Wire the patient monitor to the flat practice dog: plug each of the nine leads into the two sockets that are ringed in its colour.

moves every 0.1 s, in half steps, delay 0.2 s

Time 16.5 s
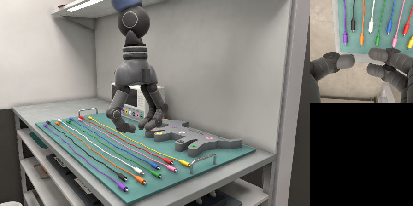C511 R491549400505600494578500562020t500478658i515520660m485520660e438402329

Re514490502
Re514490504
R498496502e514490504
Re512490504
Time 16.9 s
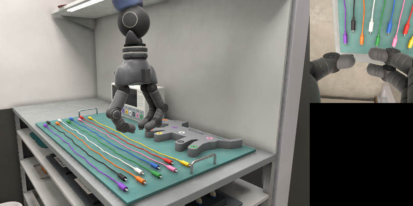C511 R491549400504600494578500562020t500478658i515520660m485520660e441399330

Re512492504
Re512492504
Re512490504
R496498502e510492504
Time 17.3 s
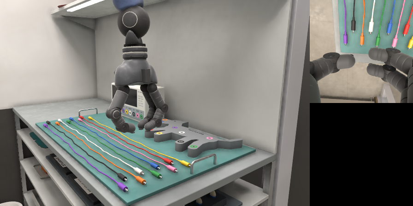C511 R491549400505600494578500562020t500478658i515520660m485520660e443396331

Re508494504
Re508496502
hold
Re504498502
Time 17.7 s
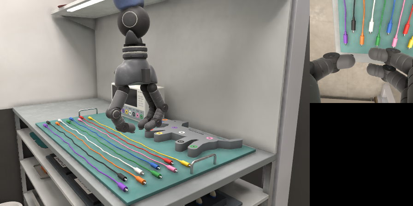C511 R491549400505600493578500562020t500478658i515520660m485520660e445394332

R496496502e504500502
Re504498502
hold
hold
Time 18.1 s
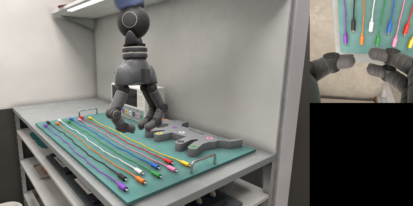C511 R491549400505600494578500562020t500478658i515520660m485520660e446392333

hold
hold
R498512504e506530490
R496532506e510564478
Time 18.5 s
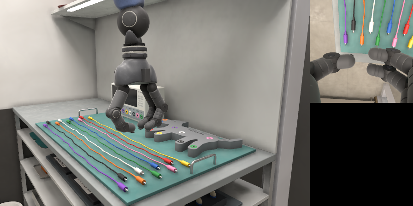C511 R491549400505600494578500562020t500478658i515520660m485520660e446392333

R496564506e514606474
R498588504
R496596506e510608492
R496584508502500498500
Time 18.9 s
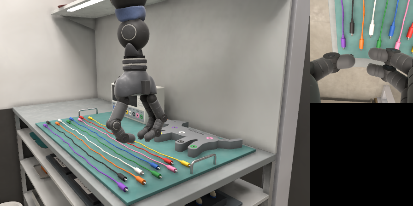C511 R491562401504600493578501562020t500478658i515520660m485520660e448410329

R496560504e498598476
R496532504e496574478
R496512500e498540490
R498500502e500516498
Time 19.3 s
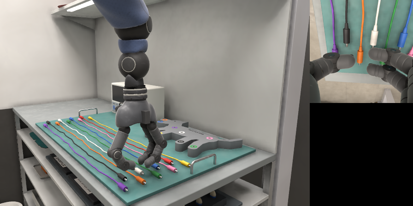C511 R491576401504600494579500562020t500478658i515520660m485520660e448428326

Re500504500
hold
hold
R498500502498508500500
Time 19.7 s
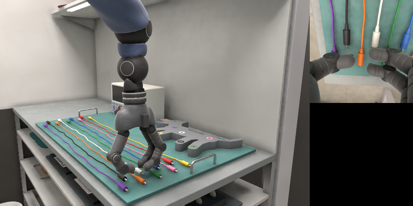C511 R491576401505600494579500562020t500478658i515520660m485520660e448429325

R502504500498514500500
R512508486500516500500
R523510468500516500500
R527514464
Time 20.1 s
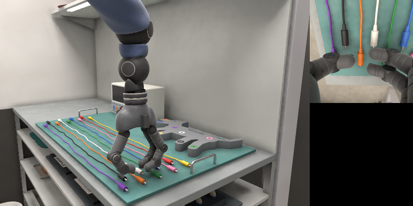C511 R492577400504600493583500555020t500478658i515520660m485520660e448431325

R522516472
R514516482
R504514494
R492508510
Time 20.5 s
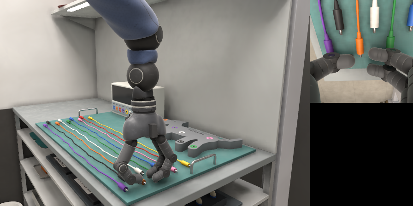C511 R497581393504600493585500552020t500478658i515520660m485520660e447434323

R482504520
R474506528498500500500i500501501
R475506532e506508526
R475506532e506508526
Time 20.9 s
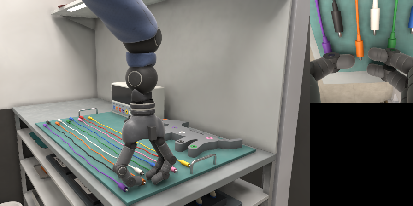C511 R495582396505600494586499551019t500478658i515519659m485520660e447435323

R478506528i500502502e506508526
R484506518i500502502
Ri500502502
R496498504
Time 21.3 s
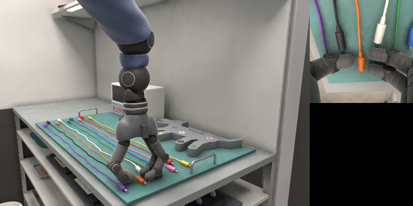C511 R491583401505600493586500552020t500478658i515520660m485520660e448435327

Rt500500501
Ri500502502
hold
Rt500503500i500497501m500497500
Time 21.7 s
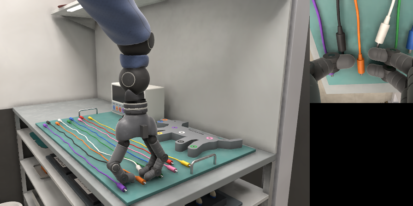C511 R491583401504600493586500552020t500478659i515520660m485520660e448435327

Rt500505500i500495500m500495500
Rt500505500i500495500
Rt500504500i500494499m500495500
Rt500499500i500495500m500495500
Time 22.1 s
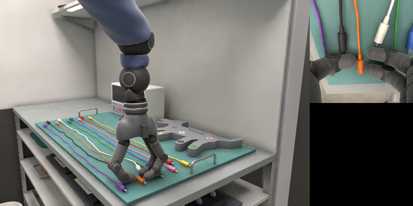C511 R491583401504600493586500552012t500482659i515517660m485517660e448435327

Ri500495500m500495500
Ri500495500m500501500
Rt500499500i500495500
Rt500503499i500499499m500498499
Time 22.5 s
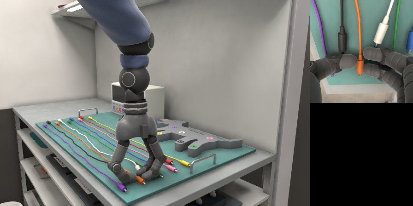C511 R491583401504600493586500552008t500481659i515511660m485513660e448435327

Rt500511495i500494496m500490496
Rt500516491i500490493m500485493
Rt500515492i500489494
Rt500512493i500490495m500489495
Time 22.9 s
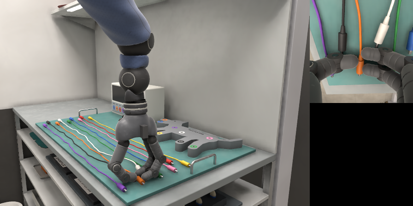C511 R491583401504600493586500552003t500485658i515509659m485512659e448435327

Rm500488495
Rt500513493
Rm500488494
hold
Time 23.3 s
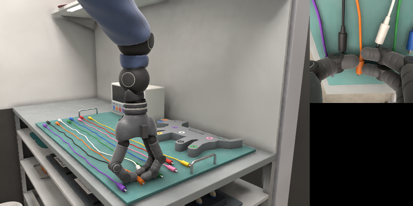C511 R491583401504600493586500552002t500485658i515508659m485511660e448435327

Ri500489494m500487493
R498492502
R498484504
R500468514506502500500
R502456530512506500500
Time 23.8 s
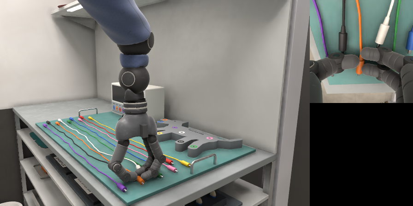C511 R491582401504600493586500552002t500485658i515508660m485511660e448434327

R509442554520510500500
R511434578528514502500e492494472
R516428598538518501500e489502464
R518430608544520501500t500516491i500488493m500486493e485516458
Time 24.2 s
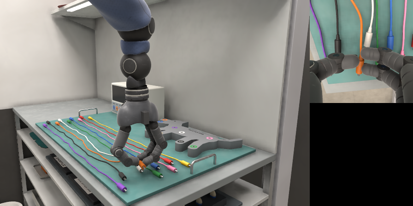C511 R493571412504600506589494545002t500485658i515508660m485511660e447432322

R518436616546520501500t500517489i500486492m500484491e485538464
R520444620546522501500t500519488i500485491m500483490e483552468
R518464626548522501500t500519487m500482490e486572480
R518478628548522499500i500485491e486584490
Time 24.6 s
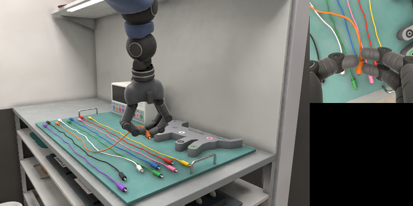C511 R497558436506593536595483528001t500485659i515508660m485511661e445437316

R520488632548522499500e484600502
R520496636548522499500e482614516
R518502636548522499500e478624526
R518504636548522499500e477624538
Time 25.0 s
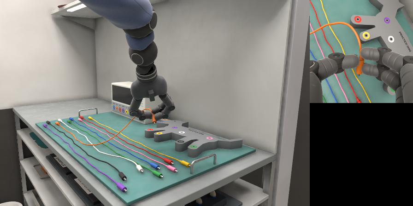C511 R502554464513577563597478506002t500485659i515508660m485511661e442455318

R518504638550522499500e473628550
R518504640550522499500e467632565
R518504640550524499500e459634579
R518504638548524499500e454632597
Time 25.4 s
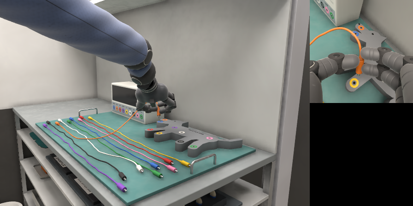C511 R506555493523553582597481485002t500485659i515508660m485511661e438479328

R518510632548524499500e446630609
R518518622548524499500e438626619
R514526598544524497500e432614615
R511528570538520497500
